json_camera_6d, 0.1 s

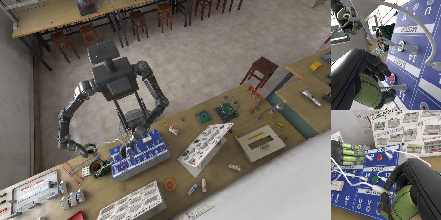R -485 277 1076, 80 -9 60, 46 73 -51, 0, tips 18 34 106, 19 54 108, 6 45 63, -10 43 56, -22 42 51. L -259 322 1045, 0 99 15, 98 3 -20, 25, tips 15 -26 124, 21 -67 125, 4 -67 125, -12 -67 122, -28 -69 109. Base. Camera 2018, -4 -51 -86
{"right": {"position": [-0.485, 0.277, 1.076], "rotation": [0.391, -0.678, -0.623, 0.459, 0.730, -0.506], "gripper": 0.000, "thumb": [0.018, 0.034, 0.106], "index": [0.019, 0.054, 0.108], "middle": [0.006, 0.045, 0.063], "ring": [-0.010, 0.043, 0.056], "little": [-0.022, 0.042, 0.051]}, "left": {"position": [-0.259, 0.322, 1.045], "rotation": [0.200, -0.146, 0.969, 0.980, 0.029, -0.197], "gripper": 0.025, "thumb": [0.015, -0.026, 0.124], "index": [0.021, -0.067, 0.125], "middle": [0.004, -0.067, 0.125], "ring": [-0.012, -0.067, 0.122], "little": [-0.028, -0.069, 0.109]}, "base": [0.000, 0.000, 0.000]}

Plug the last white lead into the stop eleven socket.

{"right": {"position": [-0.465, 0.267, 1.071], "rotation": [0.427, -0.626, -0.652, 0.431, 0.775, -0.462], "gripper": 0.001, "thumb": [0.018, 0.045, 0.101], "index": [0.021, 0.044, 0.101], "middle": [0.006, 0.045, 0.063], "ring": [-0.011, 0.042, 0.056], "little": [-0.022, 0.042, 0.051]}, "left": {"position": [-0.269, 0.285, 1.043], "rotation": [0.197, -0.153, 0.968, 0.980, 0.033, -0.195], "gripper": 0.025, "thumb": [0.015, -0.026, 0.124], "index": [0.021, -0.067, 0.125], "middle": [0.004, -0.067, 0.125], "ring": [-0.012, -0.068, 0.122], "little": [-0.028, -0.069, 0.109]}, "base": [0.000, 0.000, 0.000]}
